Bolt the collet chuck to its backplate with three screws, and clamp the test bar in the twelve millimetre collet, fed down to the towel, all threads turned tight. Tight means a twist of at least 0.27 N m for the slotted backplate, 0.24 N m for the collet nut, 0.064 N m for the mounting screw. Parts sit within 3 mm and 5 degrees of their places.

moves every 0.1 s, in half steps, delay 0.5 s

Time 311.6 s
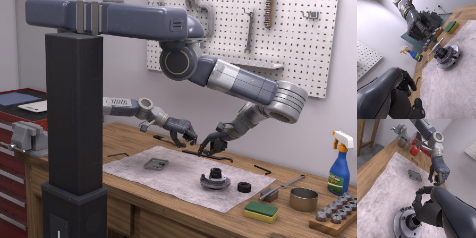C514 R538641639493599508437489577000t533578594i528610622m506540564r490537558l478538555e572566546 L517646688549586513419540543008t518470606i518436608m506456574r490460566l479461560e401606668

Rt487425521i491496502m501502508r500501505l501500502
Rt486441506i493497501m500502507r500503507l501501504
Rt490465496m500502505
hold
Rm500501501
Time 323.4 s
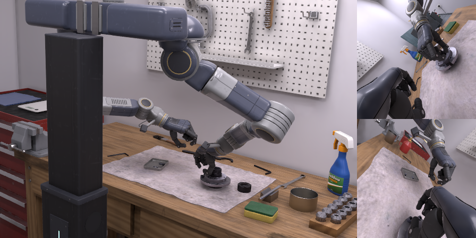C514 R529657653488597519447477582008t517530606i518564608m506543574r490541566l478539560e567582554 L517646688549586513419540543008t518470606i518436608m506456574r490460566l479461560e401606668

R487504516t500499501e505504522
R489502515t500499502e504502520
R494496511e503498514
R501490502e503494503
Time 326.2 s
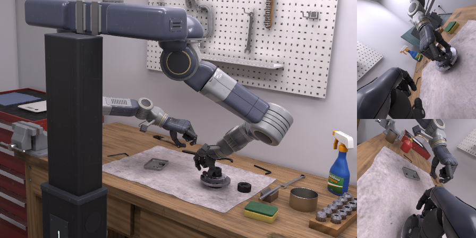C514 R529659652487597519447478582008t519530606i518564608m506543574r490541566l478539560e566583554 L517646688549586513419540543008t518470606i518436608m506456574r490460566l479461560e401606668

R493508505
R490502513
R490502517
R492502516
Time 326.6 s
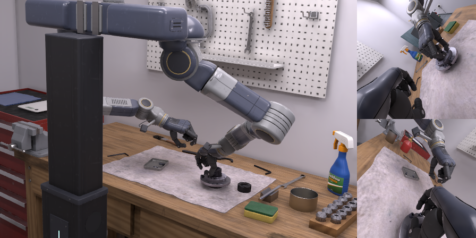C514 R531657650488597519447478582008t518530607i518564608m506543574r490541566l478539560e566582551 L518646688549586513419540543008t518470606i518436608m506456574r490460566l479461560e401606668

R495500509
hold
Rt498501499
hold
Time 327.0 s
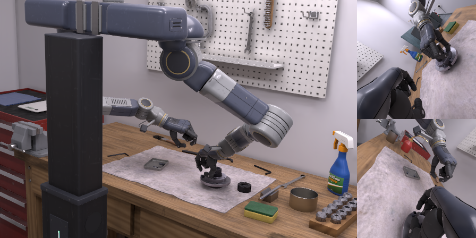C514 R529659651487597519447477582008t518530607i518564608m506543574r490541566l478539560e566583553 L517646688549586513419540543008t518470606i518436608m506456574r490460566l479461560e401606668

R498500501t497501499
R494504500
R490508496
R498504486
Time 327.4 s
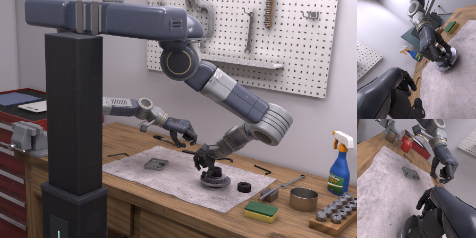C514 R528659652488597519447478582009t519530607i518564608m506543574r490541566l478539560e566583554 L517646688549586513419540543008t518470606i518436608m506456574r490460566l479461560e401606668

R512500476
R515498483t501500501
R510498498
R502500510r500499500
R493500516
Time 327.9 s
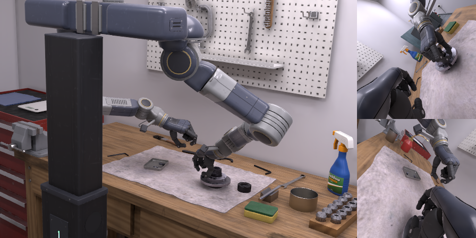C514 R528660652488597519447478582008t517531606i518564608m506543574r490541566l478539560e566584554 L517646688549586513419540543008t518470606i518436608m506456574r490460566l479461560e401606668

R490500517
R489502515
R487500505t499500499
R489498494
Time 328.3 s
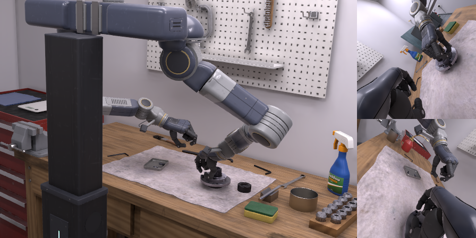C514 R530660649488597519447477582008t517531606i518564608m506543574r490541566l478539560e565584551 L517646688549586513419540543008t518470606i518436608m506456574r490460566l479461560e401606668

R501498480
R513498473
R515498483
R510500498
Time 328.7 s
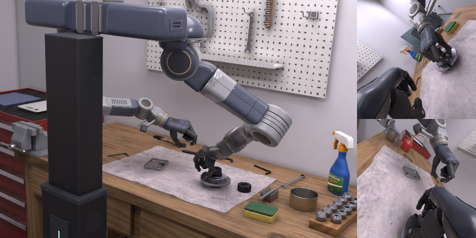C514 R528660653488597519447478582008t518530607i518564608m506543574r490540566l478539560e566584555 L517646688549586513419540543008t518470606i518436608m506456574r490460566l479461560e401606668

R502500510e497510508
R492500516r500501500
R487502516
R489502515
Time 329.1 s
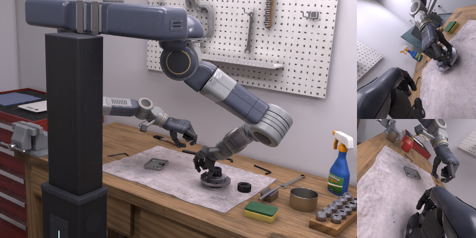C514 R529660650488597519447478582008t518530606i518564608m506543574r490540566l478539560e565584551 L517646688549586513419540543008t518470606i518436608m506456574r490460566l479461560e401606668

R487500505t499501501
R491498493
R501498480
R511498474
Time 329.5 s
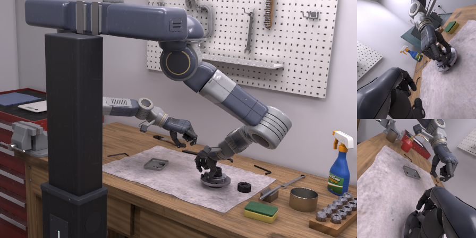C514 R529660651487597519447477582008t518530606i518564608m506543574r490540565l478539560e565585552 L517646688549586513419540543008t518470606i518436608m506456574r490460566l479461560e401606668

R515498483
R510498498
R502500510r500499501
R492502516
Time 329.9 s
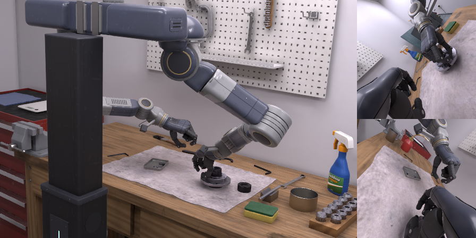C514 R527660652488597519447478582008t517530607i518564608m506543574r490541566l478539560e566584554 L517646688549586513419540543008t518470606i518436608m506456574r490460566l479461560e401606668

R488502518t500500499
R488502513
R489500505t499500499
R489498494
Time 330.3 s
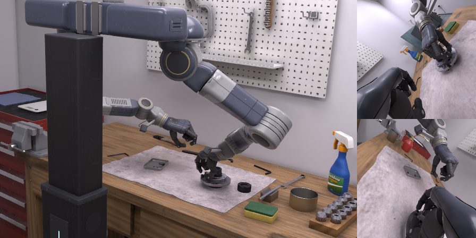C514 R530660649488597519447477582008t517531607i518564608m506543574r490541566l478539560e565584551 L517646688549586513419540543008t518470606i518436608m506456574r490460566l479461560e401606668

R499498481
R513498473
R515498483
R511500500r500501500
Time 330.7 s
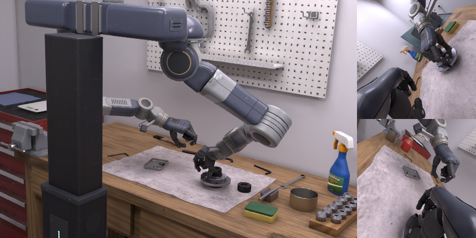C514 R528661653488597519447478582008t518530607i518564608m506543574r490540566l478539560e566584555 L517646688549586513419540543008t518470606i518436608m506456574r490460566l479461560e401606668

R504502509
R495502515
R490502517
R487502516
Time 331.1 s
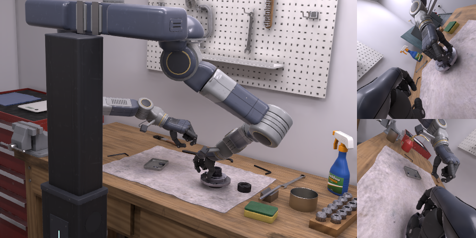C514 R529660650488597519447478582008t517530606i518564608m506543574r490540567l478539560e565584551 L517646688549586513419540543008t518470606i518436608m506456574r490460566l479461560e401606668

R491500510t499500500
hold
hold
R496500500502498499500t499501500
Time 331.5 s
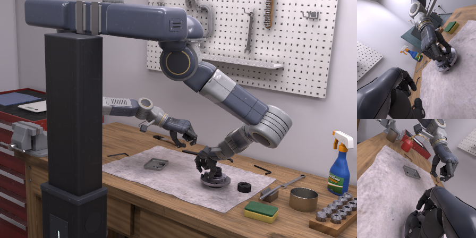C514 R530660651488597519447477582008t518530606i518564608m506543574r490541565l478539560e565584553 L517646688549586513419540543008t518470606i518436608m506456574r490460566l479461560e401606668

R492500497t498501500
R494496490
R499494481e495500483
R502492480t501500500e494500479
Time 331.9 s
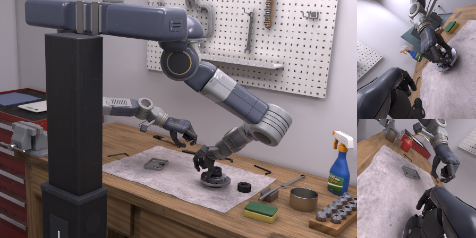C514 R528660653488597519448478582009t518530606i518564608m506543574r490541566l478539560e566584555 L517646688549586513419540543008t518470606i518436608m506456574r490460566l479461560e401606668

R503492481t501500500
hold
R498498496
hold
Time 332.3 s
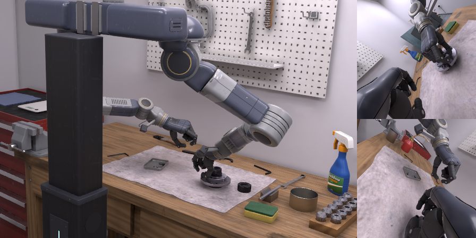C514 R528660652488597519447477582008t517530606i518564608m506543574r490541566l478539560e566584553 L517646688549586513419540543008t518470606i518436608m506456574r490460566l479461560e401606668

hold
R499494498497500499500
R500488500
R506488504497500499500
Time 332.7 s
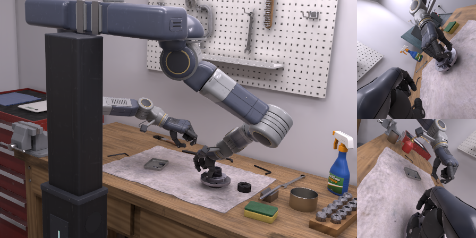C514 R528659649488597519447477582008t517530606i518564608m506543574r490541566l478539560e565583550 L517646688549586513419540543008t518470606i518436608m506456574r490460566l479461560e401606668

R512492508497502497500
R515496509497502497500
R512498508
R506498504
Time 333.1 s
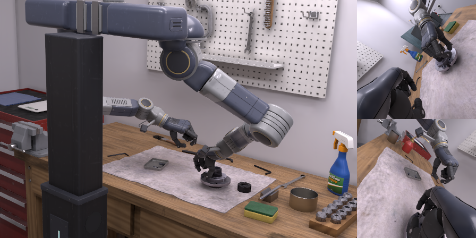C514 R528659649488598519447478582008t517531606i518564608m506543574r490541566l478539560e566582551 L517646688549586513419540543008t518470606i518436608m506456574r490460566l479461560e401606668

hold
hold
hold
hold
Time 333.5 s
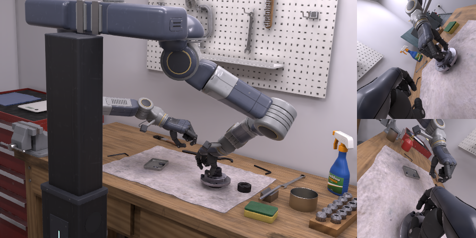C514 R531657650490598516447481583008t517531606i518564608m506543574r490541566l478539560e568579554 L517646688549586513419540543008t518470606i518436608m506456574r490460566l479461560e401606668

hold
R498500496
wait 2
R497498499
hold
R497498499
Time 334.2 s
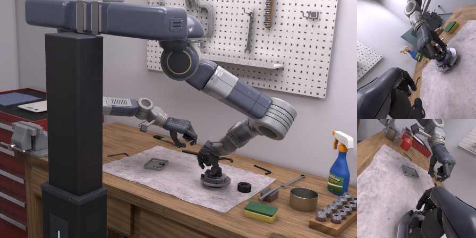C514 R532657651490598516447481583008t517531606i518564608m506543574r490541566l478539560e568579554 L517646688549586513419540543008t518470606i518436608m506456574r490460566l479461560e401606668

hold
R497506499497500499500
R496514500
R495512504500502500500
R494506507
R491504510
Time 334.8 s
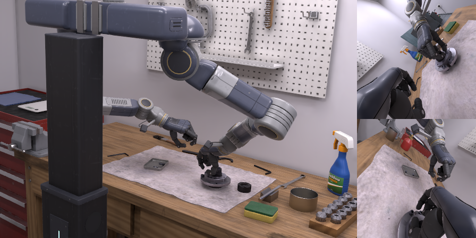C514 R532657651490598516447481583008t517531606i518564608m506543574r490541566l478539560e568579554 L517646688549586513419540543008t518470606i518436608m506456574r490460566l479461560e401606668

R490504513t500498502
R490504513
R491504510t500498503
R493496505
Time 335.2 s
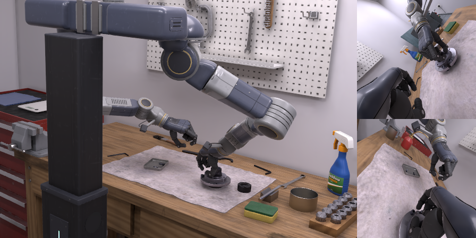C514 R531659651490598515448482583007t517532605i518564608m506543574r490541566l478539560e569579556 L517646688549586513419540543008t518470606i518436608m506456574r490460566l479461560e401606668

R497488499
R506490487
R514496475t500501499
R509508479
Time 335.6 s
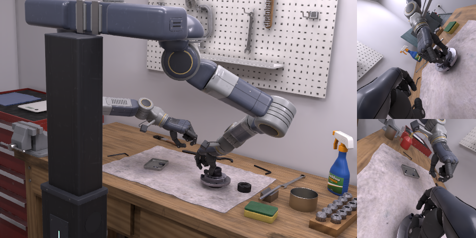C514 R530658654490598515448482583008t517530606i518564608m506543574r490541566l478539560e570579560 L517646688549586513419540543008t518470606i518436608m506456574r490460566l479461560e401606668

R501514491
R496510502e492518501
R493508509e495512509
R490506513
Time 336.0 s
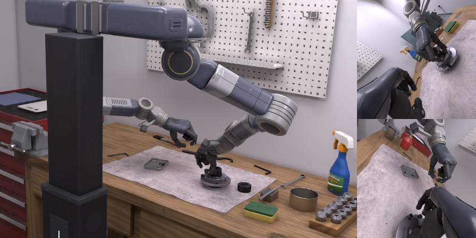C514 R531657653490598515448482583009t517529608i518564608m506543574r490541566l478539560e570577558 L517646688549586513419540543008t518470606i518436608m506456574r490460566l479461560e401606668

R490506513t501498502
R490506513
R491504510
R493496505
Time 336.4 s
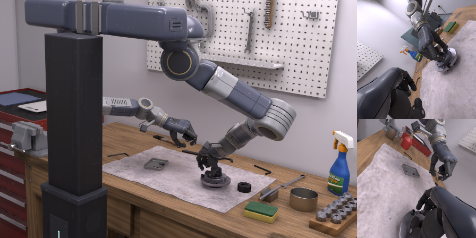C514 R531658652490598516448481583007t517531605i518564608m506543574r490541566l478539560e568580556 L517646688549586513419540543008t518470606i518436608m506456574r490460566l479461560e401606668

R497490499t500499502
R506490487
R512496476t500501500
R509506479t500501499
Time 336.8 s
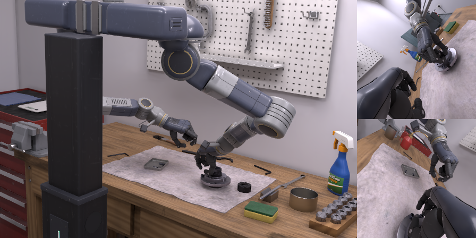C514 R530658654490598515448482583008t518530606i518564608m506543574r490541566l478539560e569579559 L517646688549586513419540543008t518470606i518436608m506456574r490460566l479461560e401606668

R501514491
R497512503
R493508509
R490506513
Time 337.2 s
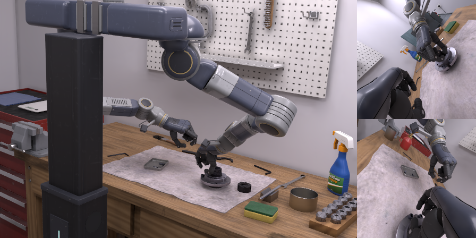C514 R531657653490598515448482583009t518529608i518564608m506543574r490541566l478539560e570578558 L517646688549586513419540543008t518470606i518436608m506456574r490460566l479461560e401606668

R490506513t500498502
R490506513
R492506512t500498503
Rt499498503
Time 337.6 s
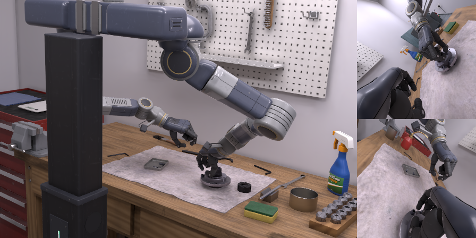C514 R531659651490598516448481583007t518532605i518564608m506543574r490541566l478539560e568580555 L517645688549586513419540543008t518470606i518436608m506456574r490460566l479461560e401606668

R495506504
Rt499498503
hold
Rt499498503
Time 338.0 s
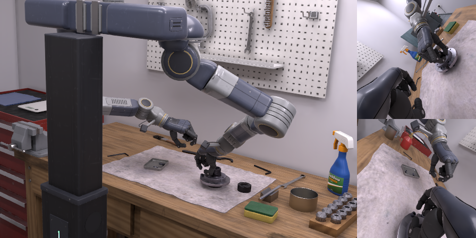C514 R530658654490598515448482583008t518531605i518564608m506543574r490541566l478539560e569579559 L517646688549586513419540543008t518470606i518436608m506456574r490460566l479461560e401606668

R498504501500496500500t499498504
R498498501499494498500
R500488500497488497500t500498503
R502472495494480496500
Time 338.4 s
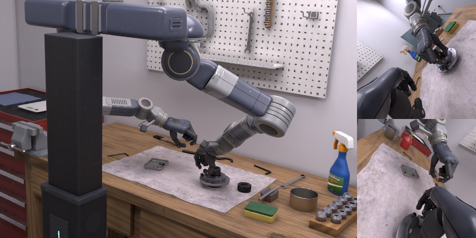C514 R529658654490598515448482583008t517531605i518564608m506543574r490541566l478539560e569579560 L517646688549586513419540543008t518470606i518436608m506456574r490460566l479461560e401606668

R504458490493476494500t500500499
R508452482493476494500t500501498
R510456481493480494500t500501498
R508468482496486495500e506484500
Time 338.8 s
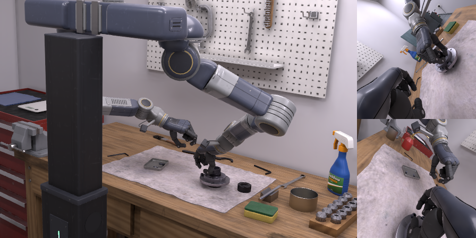C514 R529658654491599514445483582009t517530608i518564608m506543574r490541566l478539560e570578560 L517646688549586513419540543008t518470606i518436608m506456574r490460566l479461560e401606668

R504482490497492499500e502494495
R502492495498496501500e501498502
hold
hold
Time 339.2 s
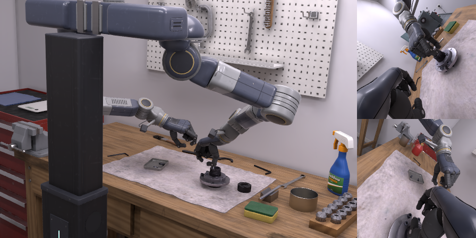C514 R531649652493599508431490572009t517530608i518564608m506543574r490541566l478539560e573571562 L517646688549586513419540543008t518470606i518436608m506456574r490460566l479461560e401606668

hold
Rt504502500i499503502m500500501
Rt524514502i498522509m499501515r500499504l501500501
Rt542531495i501548508m498530546r498509534l500498513
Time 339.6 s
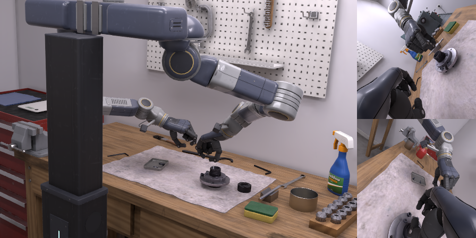C514 R533646650494600505427492568008t517530607i518564608m506543574r490541566l478539560e574568562 L517646688549586513419540543008t518470606i518436608m506456574r490460566l479461560e401606668

Rt542546482i504567490m498583543r493551553l493520540
Rt521553470i509549484m499600511r493595529l481564537
Rt497546469i508524486m500572484r495586499l478581508
Rt491527480i505509492r499547482l487555489
Rt494509492i501501500m500505495l498518489
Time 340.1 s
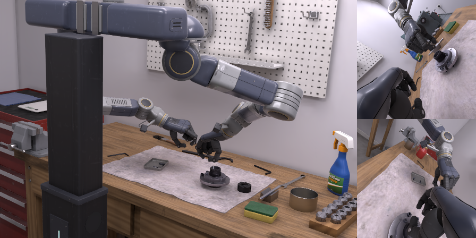C514 R533646650494600505427492568008t525533608i517571612m506543579r490540567l479539560e574568562 L517646688549586513419540543008t518470606i518436608m506456574r490460566l479461560e401606668

Rt499493506i494479517m500479512r500494504l501500499
Rt494478514i491446528m500432515r502454517l503478511
Rt483465514i492421520m501405481r505413496l511443507
Rt470458503i497437507m502426454r507418457l517429477
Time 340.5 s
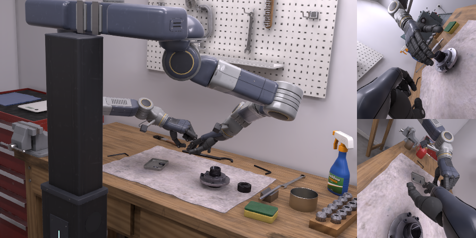C514 R533646650494600505427492568031t567593581i524637603m504642613r483626613l461598603e574568562 L517646688549586513419540543008t518470606i518436608m506456574r490460566l479461560e401606668

Rt471464494m502468456r506454451l513450460
Rt481479494i501489498m501494480l509484466
Rt492491497i500497499m500499494r500499493l503498485
Rt498498498r500500495l501500494
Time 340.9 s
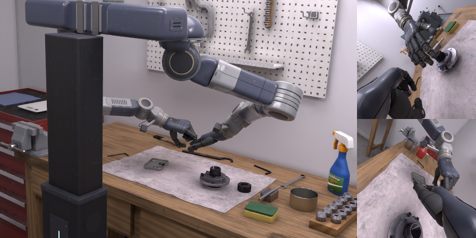C514 R533646650494600505427492568008t558593582i520616619m504617623r483622614l460610596e574568562 L517646688549586513419540543008t518470606i518436608m506456574r490460566l479461560e401606668

R497500499499480498500t498498499i501496499r500501495
R498502501498442496500m500500499
R499504503498414496500t498498499i500498499
R499504503498406496500
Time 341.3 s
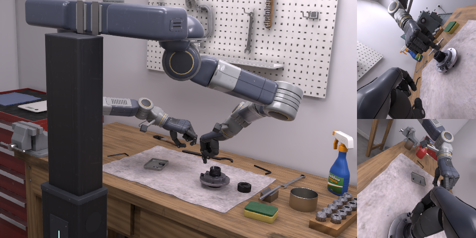C514 R533646650494600505427492568000t526549582i516554626m506544577r490539572l477539566e574568562 L517646688549586513419540543008t518470606i518436608m506456574r490460566l479461560e401606668

R497508503500406496500
R496510502500408496500
R497512499500408496500
R497514497502406495500
